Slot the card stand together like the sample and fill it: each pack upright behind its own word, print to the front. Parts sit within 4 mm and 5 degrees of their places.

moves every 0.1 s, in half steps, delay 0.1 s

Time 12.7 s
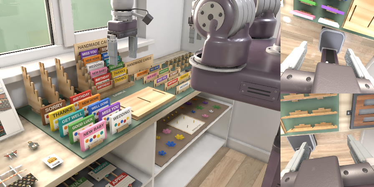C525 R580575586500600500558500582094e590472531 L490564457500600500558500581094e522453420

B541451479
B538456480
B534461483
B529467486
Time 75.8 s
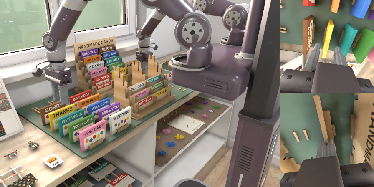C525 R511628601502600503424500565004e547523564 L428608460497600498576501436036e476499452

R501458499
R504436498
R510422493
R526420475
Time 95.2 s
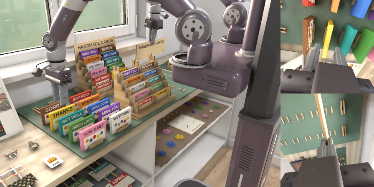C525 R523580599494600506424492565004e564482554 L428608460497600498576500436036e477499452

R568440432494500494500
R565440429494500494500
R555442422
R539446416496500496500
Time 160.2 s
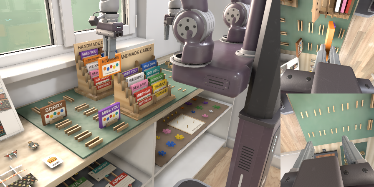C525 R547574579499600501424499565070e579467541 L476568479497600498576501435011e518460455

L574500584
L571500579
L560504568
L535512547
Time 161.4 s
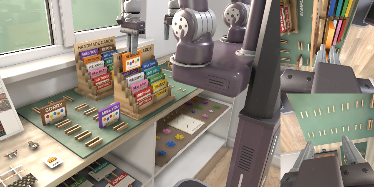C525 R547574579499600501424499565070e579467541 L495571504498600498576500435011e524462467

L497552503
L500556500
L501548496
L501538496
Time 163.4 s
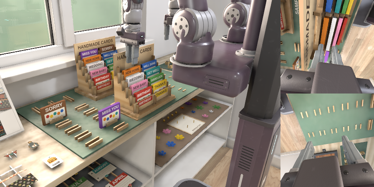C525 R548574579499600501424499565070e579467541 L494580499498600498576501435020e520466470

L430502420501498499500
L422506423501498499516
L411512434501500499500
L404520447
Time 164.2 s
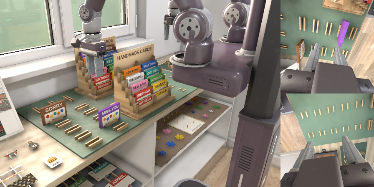C525 R547574579499600501424499565070e579467541 L457587475500600500576500435036e498473459

L395536483500500503500
L395536486
L394536487
L396538490
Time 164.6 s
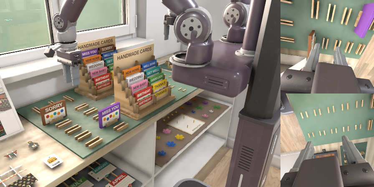C525 R547574579499600501424499565070e579467541 L435594472501600500576500435036e484486457

L409544491
L428546492
L457540495
L482532499
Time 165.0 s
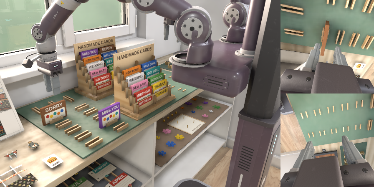C525 R547574579499600501424499565070e579467541 L418603470501600500576499435036e473503456

L496518502
hold
hold
hold
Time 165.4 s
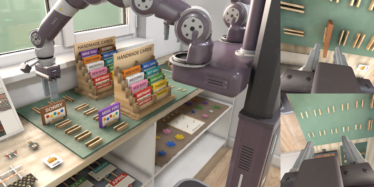C525 R547574579499600501424499565070e579467541 L416607470500600500576500435036e471508456

hold
hold
hold
L503496500
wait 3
L503514500
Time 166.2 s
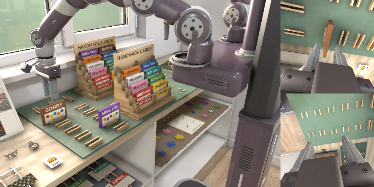C525 R547574579499600501424499565070e579467541 L416607470499600500576500435036e471508456

L503530500
L503534500
L501528499
L501522499
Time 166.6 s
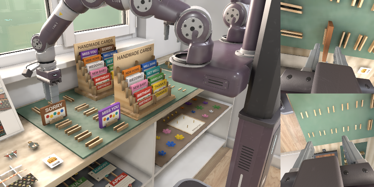C525 R547574579499600501424499565070e579467541 L416612470500600500576500435036e470511457

L503516500
L503508500
hold
hold
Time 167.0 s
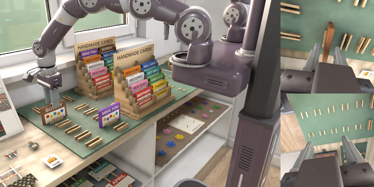C525 R547574579499600501424499565070e579467541 L416616470500600500576500435036e469514457

L501496499500500500464
hold
hold
L503498500
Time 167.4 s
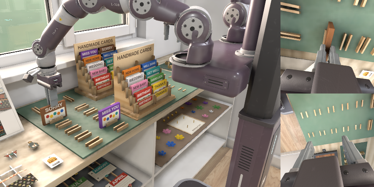C525 R547574579499600501424499565070e579467541 L416616470500600500576500435011e469514457

L503494500
L503476500
L501454501
L501428501
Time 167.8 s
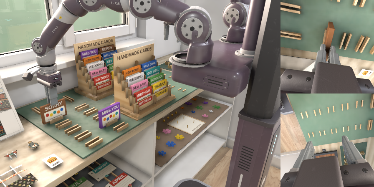C525 R547574579499600501424499565070e579467541 L416613470499600500576500435011e469513457

L506410500
L518398501
L535400503501500501500
L561414506503500503500
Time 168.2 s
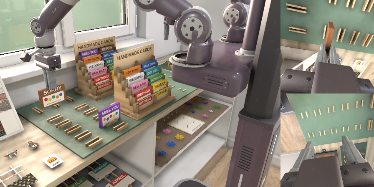C525 R547574579499600501424499565070e579467541 L420592471498600501576502435011e476495456

L584430508504500504500
L596440512504500504500
L599444512506500503500
L601446510506500503500
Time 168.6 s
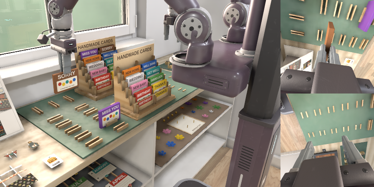C525 R547574579499600501424499565070e579467541 L435580472494600503576507435011e487480455

L601448510504500504500
L599448512504500504500
L599446512506500503500
L596448512506500503500
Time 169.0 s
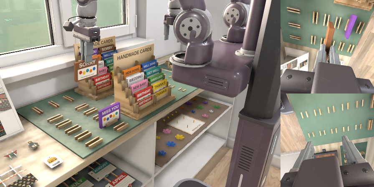C525 R547574579499600501424499565070e579467541 L456570475490599507576512436011e506466453

L592452513504500504500
L583468532
L576482553503500500500
L573494572
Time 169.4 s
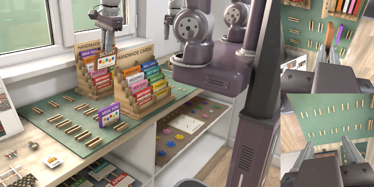C525 R547574579499600501424499565070e579467541 L474561480487599509575516436011e524458449

L573498580
L574500584
L574498584
L574498584
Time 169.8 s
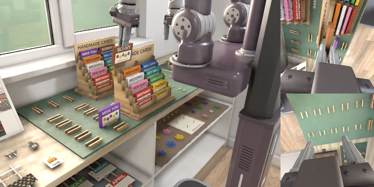C525 R547574579499600501424499565070e579467541 L489561497487599510575516436011e530457453

L576500586
L576500586
L573500583
L567500578
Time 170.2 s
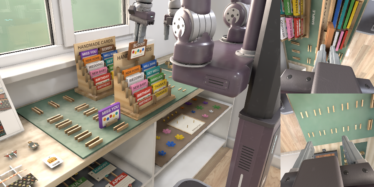C525 R547574579499600501424499565070e579467541 L504561515487599510575516436011e533458460

L557504565
L535510547
L515514528
L503510511
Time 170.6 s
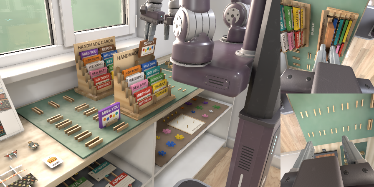C525 R547574579499600501424499565070e579467541 L514563528488599510575516436011e535462470

hold
hold
hold
hold
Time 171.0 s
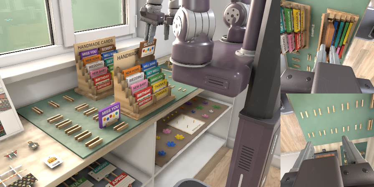C525 R547574579499600501424499565070e579467541 L514564528488599511575516436011e535462471

hold
hold
L500498497
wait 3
L499522499
L494546500499500499500
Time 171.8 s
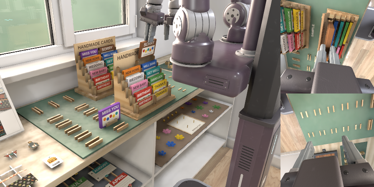C525 R547574579499600501424499565070e579467541 L513564528488599511575516436011e535462471

L494554500
L496548502
L497540500
L499528499
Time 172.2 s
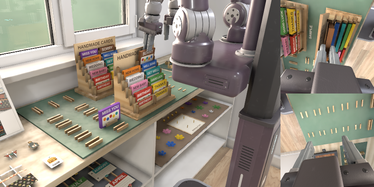C525 R547574579499600501424499565070e579467541 L512575529489599510576515436011e532466478

L499514499500500500500
L500504497
hold
hold
L501504499
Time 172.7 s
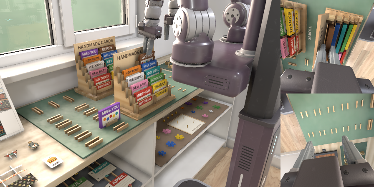C525 R547574579499600501424499565070e579467541 L512578529489599509576515436011e532468480

L501508501500500500510
L500506500500500500503
L503498497
L508484491
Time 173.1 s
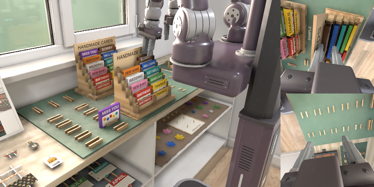C525 R547574579499600501424499565070e579467541 L512579529488599509575515436016e531469481

L512470484
L503468470500500497500
L488478455
Re500502500 L462488439497500497500e481480471
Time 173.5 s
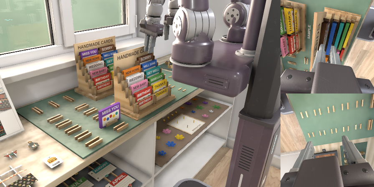C525 R547574579499600501424499565070e579467541 L513575526489599510576514436014e533466477

L443496424496500496500
L433500417494500494500
L433500414494500494500
L433500414494500494500
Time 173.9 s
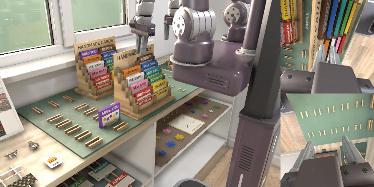C525 R547574579499600500424499565070e579467541 L503574512493599508576511436014e527462469

L433498414494500497500
L433498414494500497500
L433502414493500496500
L436512414493500496500
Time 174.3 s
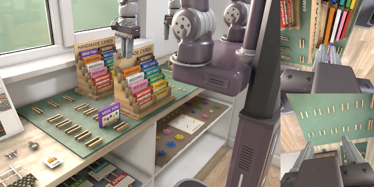C525 R547574579499600501424499565070e579467541 L488574494496600505576506436014e521461462

L443526415494500497522
L456548422496500499500
L469570431
L483586442497500500500
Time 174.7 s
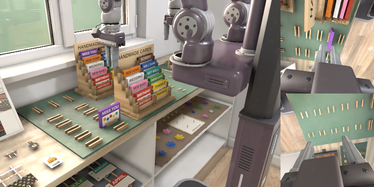C525 R547574579499600501424499565070e579467541 L476579477500600502576501435014e511465457

L495592453
L499588466
L499576475
L501556484
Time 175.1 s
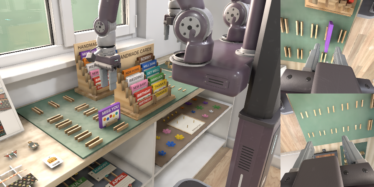C525 R547574579499600501424499565070e579467541 L473598468501600501576500435036e497476458

L501536493
L503518497
hold
hold
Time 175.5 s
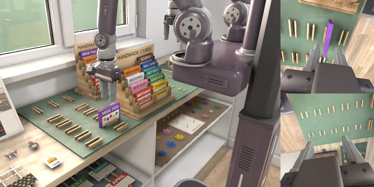C525 R547574579499600501424499565070e579467541 L473607465500600500576500435036e491482458

hold
L501520501
L501542501
L501544501
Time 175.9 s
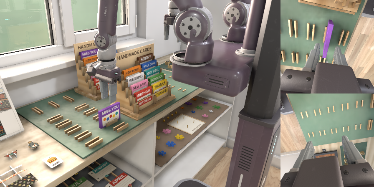C525 R547574579499600501424499565070e579467541 L473609466500600500576500435036e490484459

L501532499
L501514499
hold
L503498500
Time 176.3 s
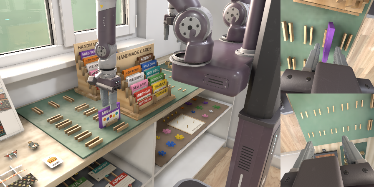C525 R547574579499600501424499565070e579467541 L473616466500600500576500435036e486490461

L503500500500500500464
hold
L501498499
hold
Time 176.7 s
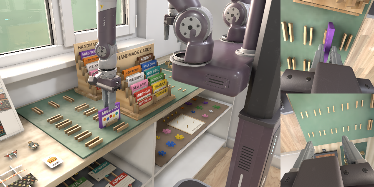C525 R547574579499600501424499565070e579467541 L474616466500600500576500435011e486490461

hold
hold
L501488499
L501468499
L501444499
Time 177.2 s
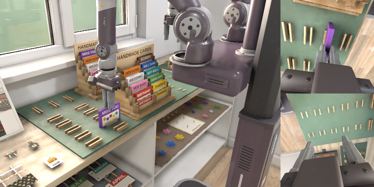C525 R547574579499600501424499565070e579467541 L473615466500600500576500435011e487490460

L500422500
L501406501501500501500
L500398506
L499394513503500503500
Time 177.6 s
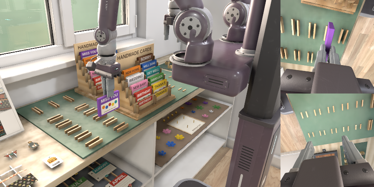C525 R547574579499600501424499565070e579467541 L473600466499600501576501435011e495477457

L496394521506500506500
L494396530507500510500
L495396534509500511500
L501406540510500510500
